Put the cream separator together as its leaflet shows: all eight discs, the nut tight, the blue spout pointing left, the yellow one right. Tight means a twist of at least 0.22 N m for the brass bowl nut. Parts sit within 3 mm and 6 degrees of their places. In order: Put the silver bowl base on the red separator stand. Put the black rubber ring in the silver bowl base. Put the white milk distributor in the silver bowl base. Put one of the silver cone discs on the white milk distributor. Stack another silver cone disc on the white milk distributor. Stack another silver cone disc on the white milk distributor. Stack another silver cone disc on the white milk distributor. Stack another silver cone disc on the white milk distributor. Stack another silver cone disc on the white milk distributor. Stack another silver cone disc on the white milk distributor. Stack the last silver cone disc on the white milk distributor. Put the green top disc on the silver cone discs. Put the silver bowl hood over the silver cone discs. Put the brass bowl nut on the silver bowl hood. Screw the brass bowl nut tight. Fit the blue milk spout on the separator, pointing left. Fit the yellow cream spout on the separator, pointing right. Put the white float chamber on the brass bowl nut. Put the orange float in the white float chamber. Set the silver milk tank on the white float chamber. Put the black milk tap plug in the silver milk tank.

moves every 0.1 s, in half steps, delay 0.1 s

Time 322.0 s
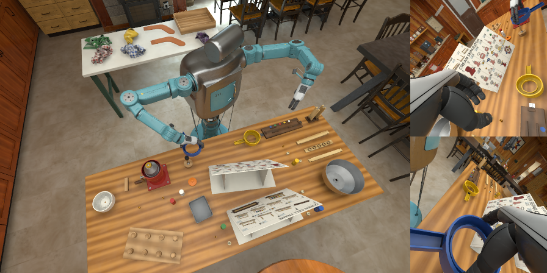C561 R476760381500600500600500504096t516481619i521613621m504609624e396695418 L629723433500600500543500590027t515474624i524432625m506432625e641694522

R457476475500538500500
R457476475500536500500
R457474475500536500500
R456474473498538501500
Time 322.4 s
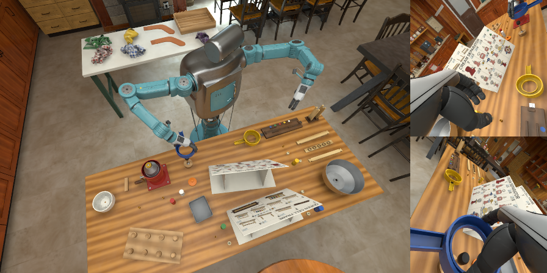C561 R467755376501600500597499476096t515481619i521613621m505609624e394692428 L629723433500600500543500590027t515474624i524432625m506432625e641694522

R457474475499538503500
R457474475500536500500
R457476475500536500500e497492530
R457476475500538500500e499490526
